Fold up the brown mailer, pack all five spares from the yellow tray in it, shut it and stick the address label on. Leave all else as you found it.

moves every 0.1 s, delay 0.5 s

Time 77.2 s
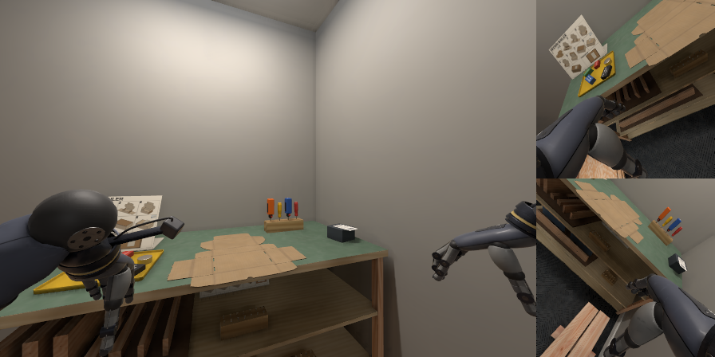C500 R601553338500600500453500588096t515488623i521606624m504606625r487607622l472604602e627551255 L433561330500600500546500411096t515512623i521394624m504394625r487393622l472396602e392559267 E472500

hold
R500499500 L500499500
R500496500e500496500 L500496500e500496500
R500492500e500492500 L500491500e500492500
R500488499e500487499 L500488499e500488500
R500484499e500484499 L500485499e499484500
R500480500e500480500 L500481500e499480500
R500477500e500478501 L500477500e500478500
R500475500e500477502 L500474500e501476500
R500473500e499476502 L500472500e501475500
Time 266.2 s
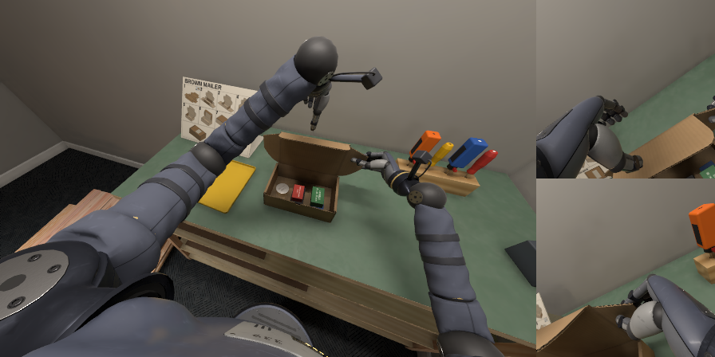C549 R574603363426534558562500579000t515535624i520548624m504551624r488555621l472559609e595620241 L535569371506598518468519407070t515496625i521410626m504411626r487410621l473412610e462577332 E519549

L453511512494493475500t500491500i500505500m500506500r500505500l500500499
L459514513494494475500t500497500i500505500r500504500l500503500
L462520516494494474500m500502499l500504500
L464528519494494474500t500495499i500505499m500503499
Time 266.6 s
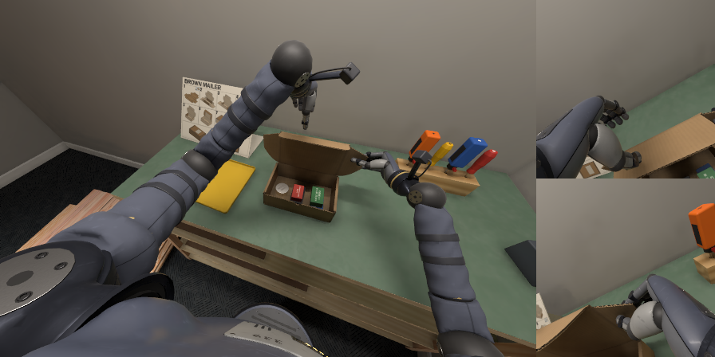C549 R574603363426534558562500579000t515535624i519548624m504551624r488555621l472559609e594620242 L526570372521597515474520406054t515488625i521419626m504420626r487420622l473420611e455582331 E519549

L467535521493494475500t500498500i500501500m500501500
L471541521493494475500
L476546516494495474500t500501500
L480549509494495474500
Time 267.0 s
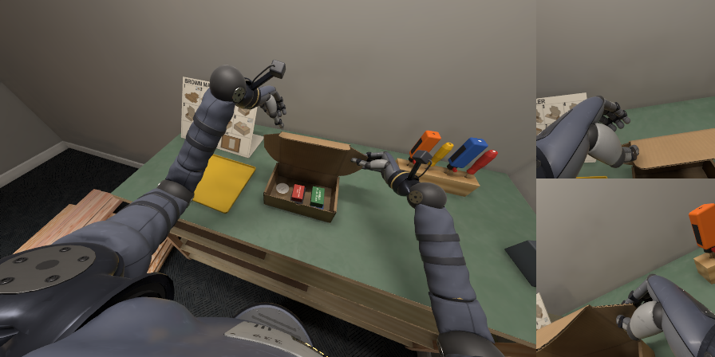C549 R574603363426534558562500579000t515535624i519548624m504551624r488555621l472559609e595620242 L508574377555583511491518402038t515480625i521427626m504427626r487427622l473423609e437599322 E519549

L491541503495494479500
L508525498497492488500
L522511494499491495500
L529503492500492499500
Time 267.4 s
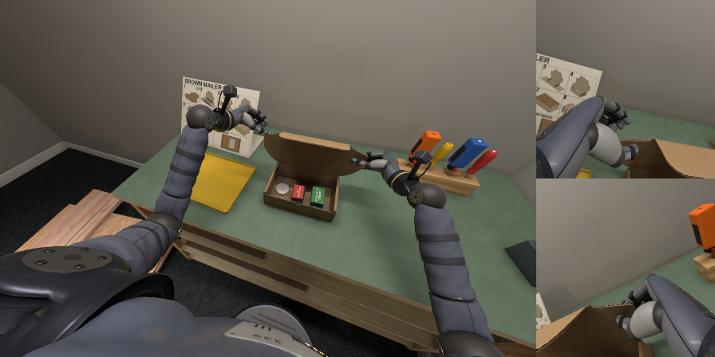C549 R574603363426534558562500579000t515535624i519548624m504551624r488555621l472559609e595620241 L495589386582557509505509400035t515478625i521429626m504428626r487427622l473426609e428615305 E519549

L524500493500495500500
L512499497
L503500500500499500500
L500500500
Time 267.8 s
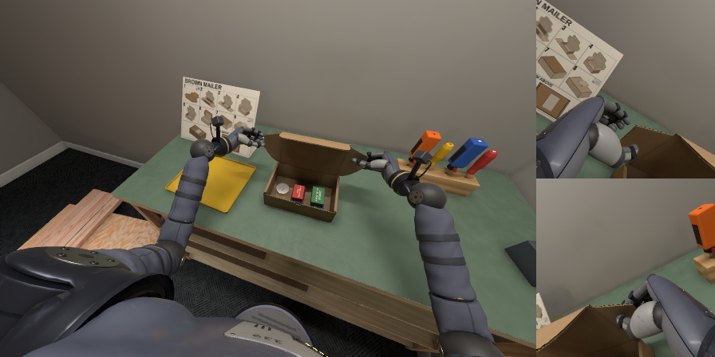C549 R575603363426534558562500579000t514535624i519548624m504551624r488555621l472559609e595620241 L494603387593535515516500401035t515478624i521428626m504428626r487427622l473426609e432626289 E519549

Rt502513496l499499500
Lt500495500i500506500m500506500r500505500l500499500
hold
Lt500495500i500507500m500506500r500501500
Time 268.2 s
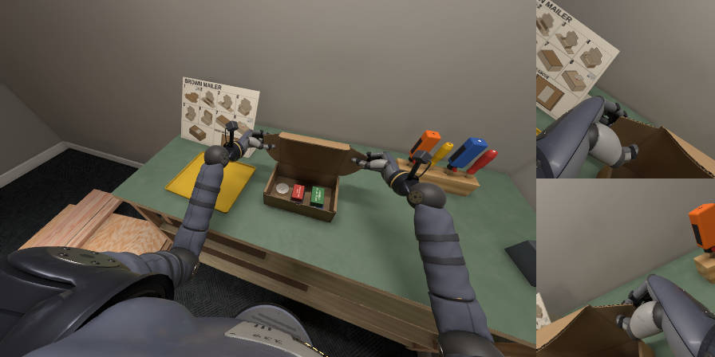C549 R574603363426534558562500579000t515535624i519548624m504551624r488555621l472559609e595620242 L502603385592534521522500403035t515478624i521428626m504428626r487427622l472426609e440629286 E519549

Lt500495500i500507500m500506500r500498500
Lt500496500i500507500m500506500
Lt500496500i500507500m500506500
Lt500496500i500507499m500501499
Lt500496500i500507499
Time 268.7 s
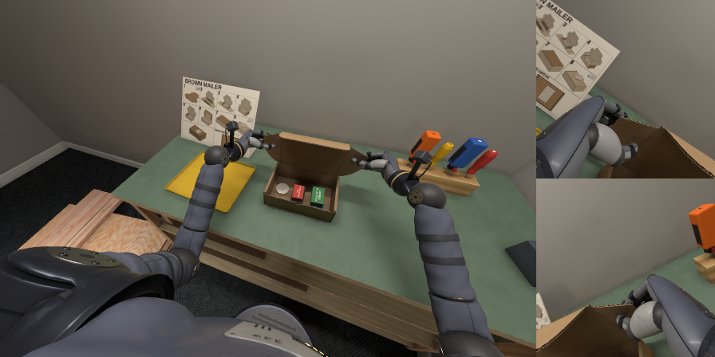C549 R574603363426534558562500579000t514535624i519548624m504551624r488555621l471559609e595620242 L502603385592534521523500403027t515475624i521433626m504433626r487430622l472425609e441629285 E519549

Lt500496500i500502499
Lt500496500
Lt500496500i500499500
Lt500496500
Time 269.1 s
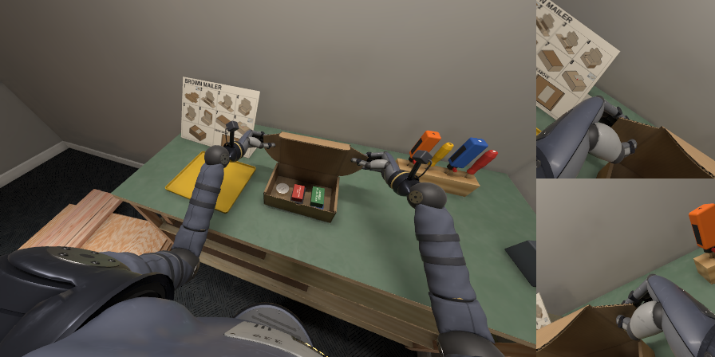C549 R574603363426534558562500579000t514535624i519548624m504551624r488555621l471559609e595620242 L502603385592534521523500403015t515470624i521441626m504439626r487428622l472425609e441629285 E519549

Rt501513496m501498499l500498500 Lt500496500
Lt500496500
Lt500500499r500501500
Lt500494497i500504498m500502499
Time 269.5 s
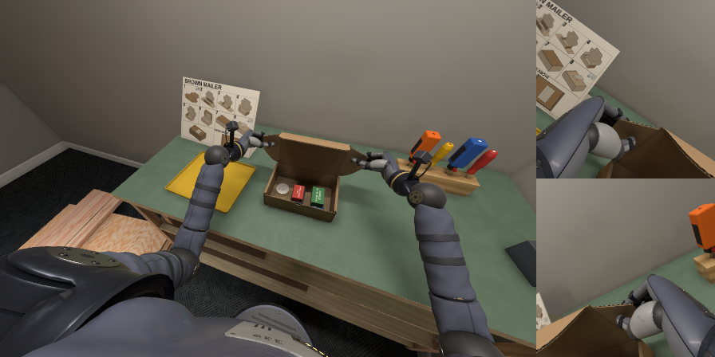C549 R574603363426534558562500579000t514535624i519548624m504551624r488555621l471559609e595620242 L502603385592534521523500403008t515465624i521445625m504439625r487428622l472425609e441629285 E519549

Rl501497499 Lt501488495i499508497m500503499r500502499
Lt502484494i499509496m500504498r500503499
Lt502486495i499509497
hold
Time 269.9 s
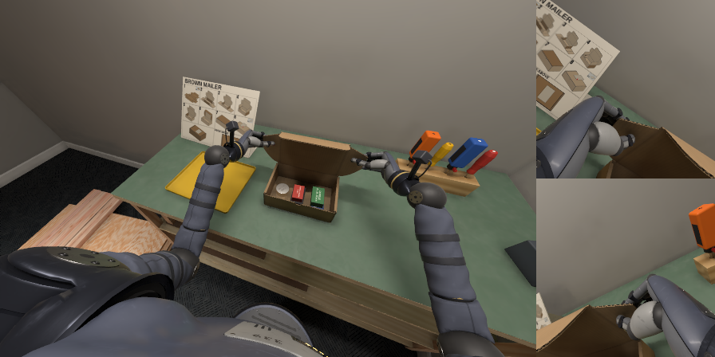C549 R574603363426534558562500579000t514535624i519548624m504551624r488555621l471558610e595620242 L502603385592534521523500403005t515461625i521444626m504438625r487428622l472425609e441629285 E519549

hold
hold
Le490497502
Le473493507
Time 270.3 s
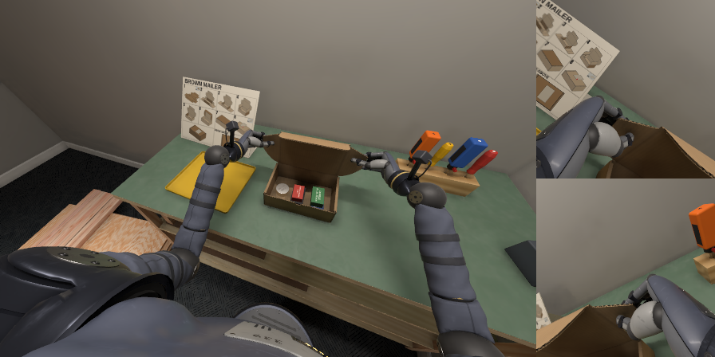C549 R574603363426534558562500579000t514535624i519547624m505551624r488554621l472557609e595620242 L502603385592534521522500403001t515458623i521445625m504440624r487431621l472425609e441629285 E519549

Le463489510
Le462486511
Le464483512
Le466481512
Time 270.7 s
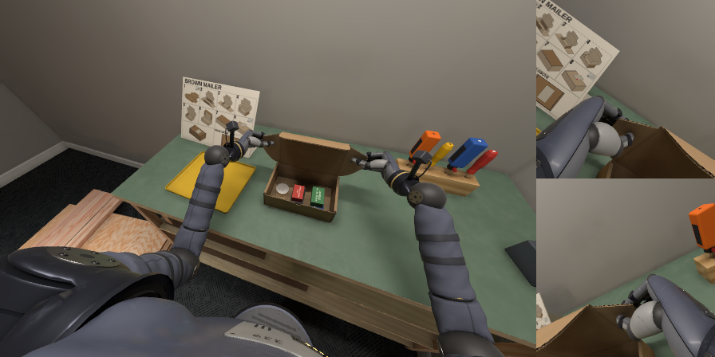C549 R574603363426534558562500579000t514535624i519548624m505551624r488554621l472557609e595620242 L502603385592534521522500403000t515458623i520446625m504440624r487432621l472425609e441629285 E519549

Le468479513
Le471478513
Le474477513
Le477477512
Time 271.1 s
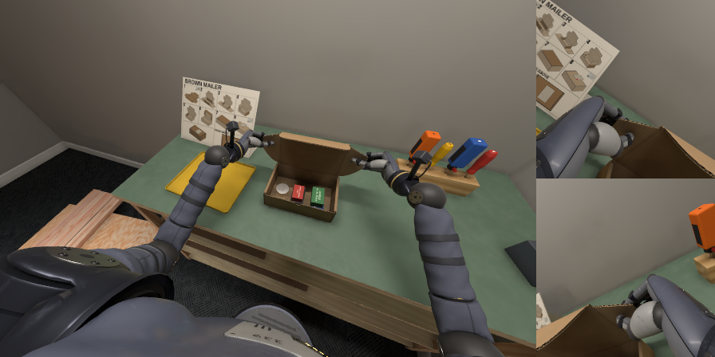C549 R574603363426534558562500579000t514535624i519548624m505551624r488554621l472557609e595620242 L502603385592534521522500403000t515458623i520446625m504440624r487432621l472425609e427625289 E519549

R498501497499505500500 L500501496500496500500e491492502
R495501492499514500500 L501502488500489501500e511516486
R492501489500520500500 L501502485500484500500
R491501489500522500500e452522493 L503501487500483500500t502489496i500510496m501504499
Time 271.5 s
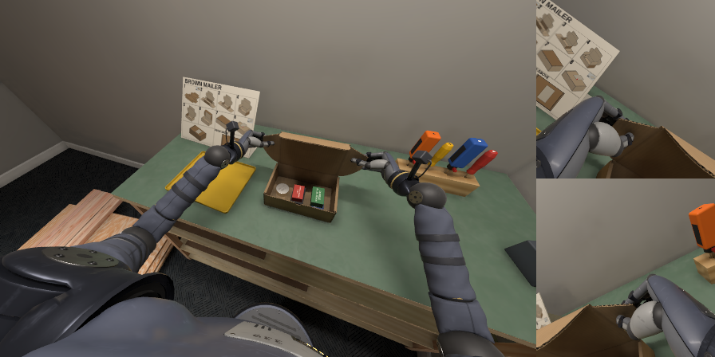C549 R574603363426534558562500579000t514535624i519548624m505551624r488554621l472557609e595620242 L502603385592534521522500403000t515458623i520445625m504440624r487432621l472425609e413616294 E519549

R490501491500522500500e459516496 L505501490499483500500
R490501493500522501500e464511499 L507501491499483500500
R489500494500522501500e466507502 L509501490500483500500
R487500496500522500500e468504506 L511500489500483500500
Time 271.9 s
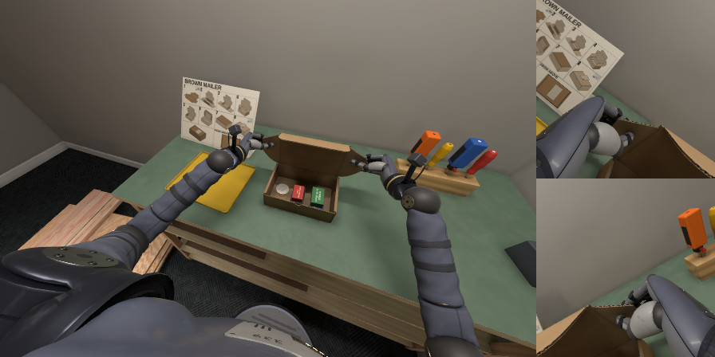C549 R574604361434535567571500570000t514535624i519547624m505551624r488555621l472558610e590624240 L502604382589535531533501405000t515457623i520445625m504439624r487432621l472425609e409614295 E519549

R484500497500522500500e471501509 L512500490500483500500e542512488
R482501498500521501500t502510497i500488495e474499513 L514501490500483500500t502492497i499512495m500506497e535506495
R479501502500521501500e477496520 L518501491500484499500e532502502
R475500506500521500500e481492527 L521500492500484499500e534499507
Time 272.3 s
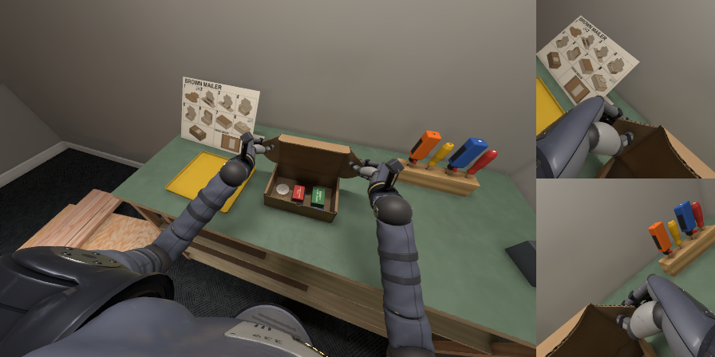C549 R571604357459534585590500543000t514536624i519548625m505551624r488555621l472557609e573631237 L502604379578535552556500417000t515457623i521445625m504439625r487431621l472425609e424626286 E519549

R480500507500515500500e487491524 L518499495500488500500t502493497m500503499e527497507
R488501505500506500500t499510496e493495512 L511499498t501492497i498512496m500501500e514498504
R493502498e503499501 L505501494e498499502
R492505491500498501500e513502495 L501504488e485499503
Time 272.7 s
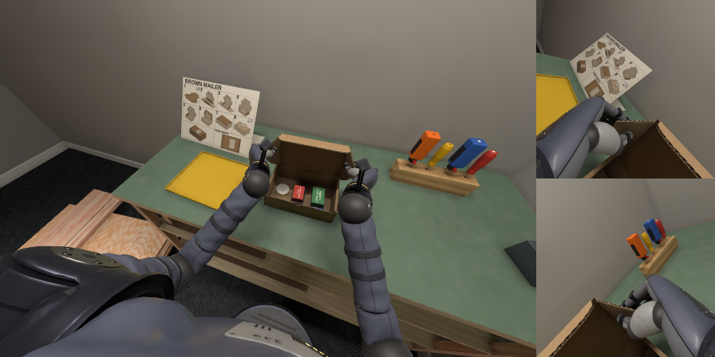C549 R567604356488534593599500512000t514537624i518550625m505551624r488554621l472555609e561632241 L505604376562535571575501434000t515455623i522443626m504440624r487432621l472425609e440631282 E519549

R492508487500497501500e519502492 L499507485499503500500e481500499
R492509487499496500500e522502491 L498509485499504500500e484502493
R492511487499496500500e522501491 L498511485499504500500e486504489
R492512487e522500491 L499512486499504500500
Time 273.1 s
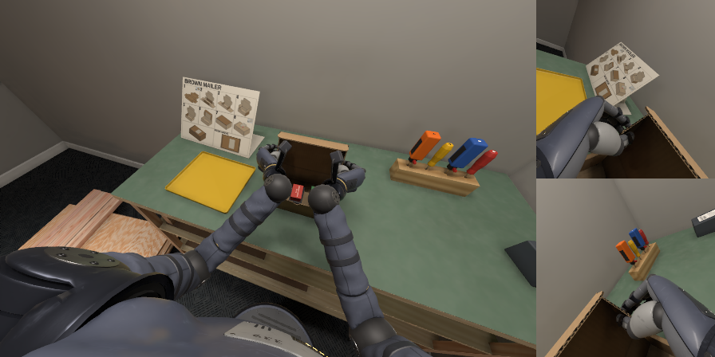C549 R562604357507534594600500493000t515536624i517551626m505551624r488554621l472555609e555629248 L509604374551534579584500446000t517457623i521441626m504443623r487432621l472425609e450630283 E519549

R493513488500496501500e518500490 L499513487
R494514489e511502487 L499514488499504500500t501493497i500515494
R495515490499496500500 L498515489499504500500
R495516491499495500500 L498516490499504500500
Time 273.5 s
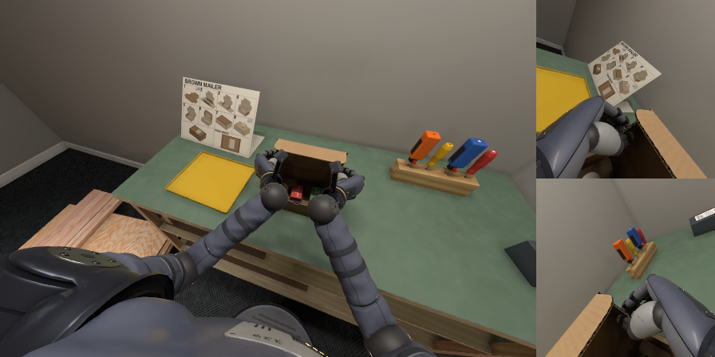C549 R560607351504534594600499496000t514536623i517551626m505551624r488554621l472555609e563630245 L507607369553534578583500444001t516457623i520440627m504442624r487432621l472425609e443630283 E519549

R497516491499494501500 L498516492500505500500
R499516492499494501500 L496516493500507500500
R500513494499495500500 L497512496499506500500
L500506498t500491497i499515495
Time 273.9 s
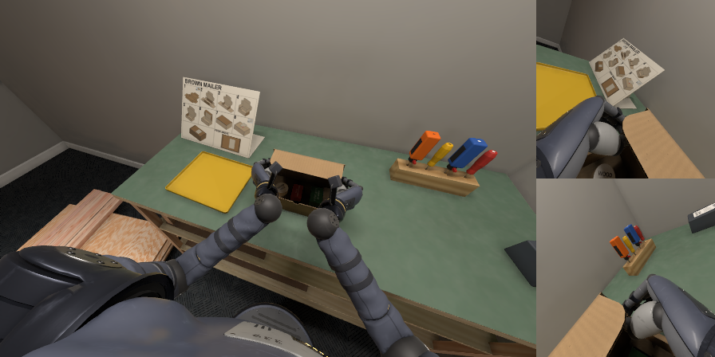C549 R558612346501533594600500499000t514536623i517551626m505551624r488554621l472555609e570631241 L505612363555534576581500441001t516457623i521440626m504442624r487432621l472425609e437632278 E519549

hold
hold
R501500500500500500500
hold
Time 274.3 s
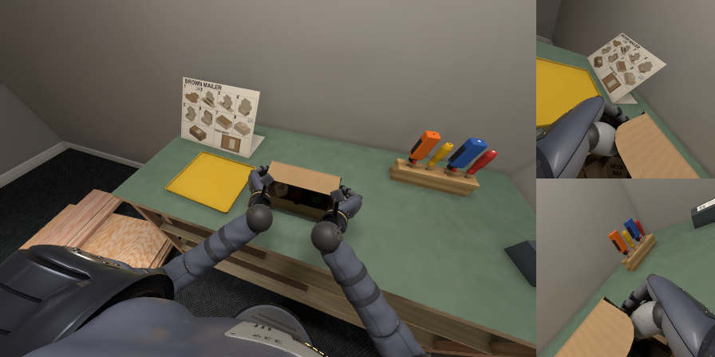C549 R558618342495534594600500505000t513536623i517551625m505551624r488554621l472555609e574632233 L503618360560533572577500436001t516458623i521442626m504443624r487432621l472425609e429632273 E519549

hold
hold
hold
R501500500500500500500
hold
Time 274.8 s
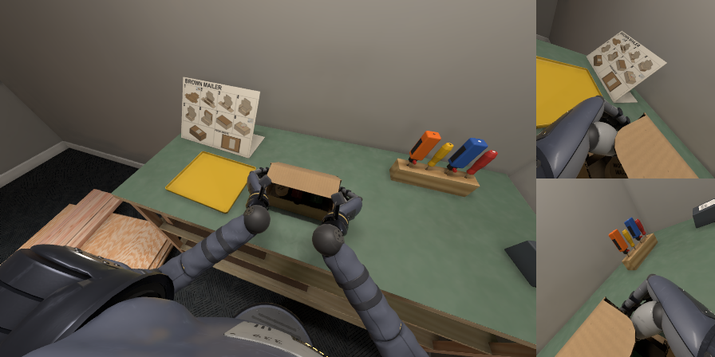C549 R559618342495534594600499506000t513535623i517550625m505550624r488554621l472555609e575632232 L502618360561533572576500435001t516459624i522443626m504443624r487432621l472425609e427631272 E519549

Rt501511497i503485494
hold
Rt499507498i503489496
Rt500502499i501498499m500500501
Rt500500499i499502500m500502500r500501500l500501500
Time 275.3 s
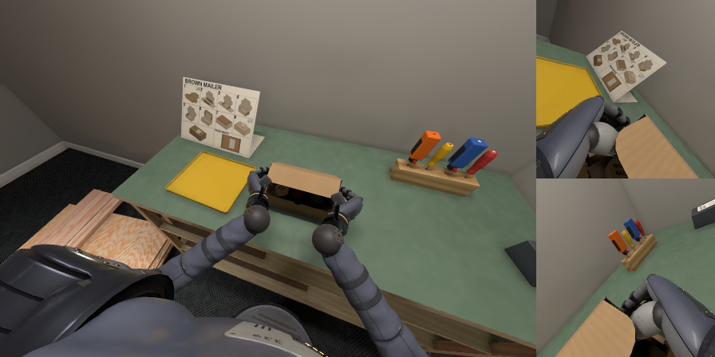C549 R559618341496534594600499505000t513535623i517550625m505550624r488554621l472555609e575632232 L503618360561534572576500435001t516459624i522443626m504443624r487432621l472425609e427631272 E519549

Rt500498500i497502500m500503500r500503500l500503500
Rt500497500i499503500m500504500r500504500l500504500
Rt500494500i499506499m500507500r500506500l500507500
Rt501486501i499520499m500515501r500513501l500511501
Rt501486501i501519500m500518502l500516500
Rt501492500i503515500m500514501r500511501l500511500
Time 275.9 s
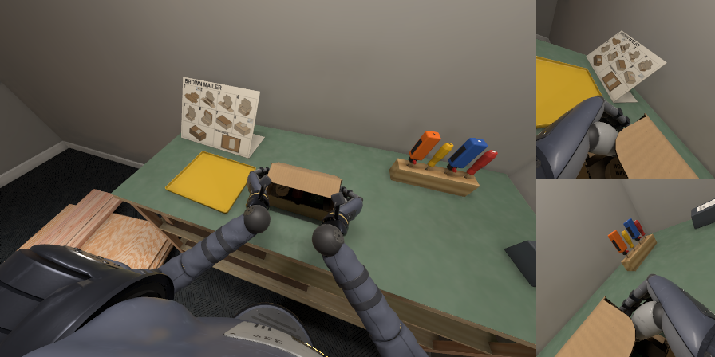C549 R559618341495534594600499505003t514534623i517552626m505551624r488554621l472556609e575632232 L503618360561534572576500435001t516459624i522443626m504443624r487432621l472425609e427631272 E519549

Rt501498500r500507500l500508500
Ri501502500r500505500l500503500
R500500500i502500500
Lt501490496i498514494
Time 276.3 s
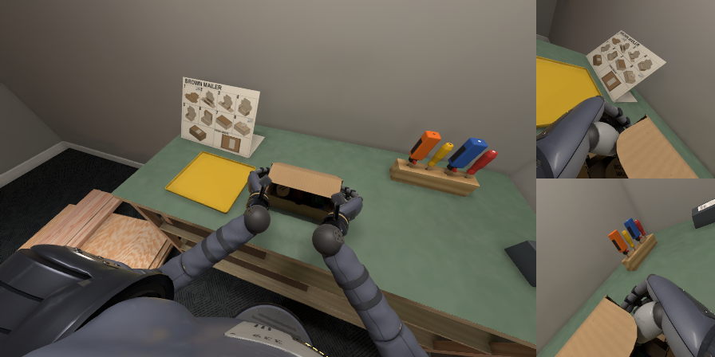C549 R559618341495534594600499506025t514524624i516565625m504564625r488565621l472566609e575632232 L503618360561534571576500435001t516459624i522444626m504443624r487432621l472425609e427631272 E519549

hold
R499501497
R496503489499498501500
R495504481499496501500
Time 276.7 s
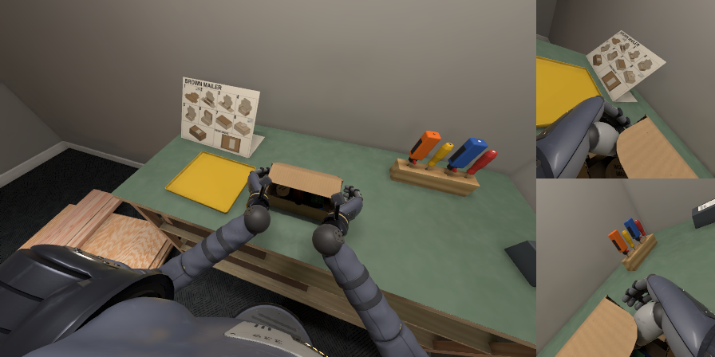C549 R559618341495534594600499506040t515519624i520574625m504574625r488574622l473577609e575632232 L503618360561534571576500435001t516459624i522444626m504443624r487432621l472425609e427631272 E519549

R498503476500495501500
R504502476500493500500e523495473
R512501479500486500500e543486470
R522498481500481500500e560474466
R534489482500480501500e571459466
